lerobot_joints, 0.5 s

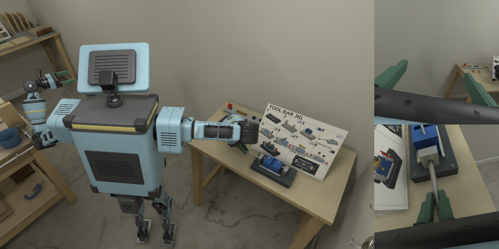R joints 83 92 -111 113 -128 97 153, 184 -626 54, -37 -60 -71, -85 52 0, 11. L joints 13 50 47 114 -66 78 -29, 363 434 424, 68 -72 -9, -73 -69 -1, 110. Torso joints 517. Base. Camera -735 -438 1125, 72 12 -69, 12 -99 -5
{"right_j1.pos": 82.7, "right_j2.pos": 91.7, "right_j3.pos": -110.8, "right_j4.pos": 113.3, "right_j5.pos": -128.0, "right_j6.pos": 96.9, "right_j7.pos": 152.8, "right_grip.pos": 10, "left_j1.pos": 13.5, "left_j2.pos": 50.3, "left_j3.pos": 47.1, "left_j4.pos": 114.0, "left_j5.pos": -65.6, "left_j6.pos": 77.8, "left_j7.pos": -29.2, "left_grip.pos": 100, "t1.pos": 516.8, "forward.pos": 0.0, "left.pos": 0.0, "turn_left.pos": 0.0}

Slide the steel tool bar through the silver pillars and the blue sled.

{"right_j1.pos": 82.2, "right_j2.pos": 93.6, "right_j3.pos": -110.5, "right_j4.pos": 112.5, "right_j5.pos": -128.8, "right_j6.pos": 95.5, "right_j7.pos": 150.8, "right_grip.pos": 0, "left_j1.pos": 13.5, "left_j2.pos": 50.3, "left_j3.pos": 47.1, "left_j4.pos": 114.0, "left_j5.pos": -65.6, "left_j6.pos": 77.8, "left_j7.pos": -29.2, "left_grip.pos": 100, "t1.pos": 516.8, "forward.pos": -0.2, "left.pos": 0.0, "turn_left.pos": 0.0}
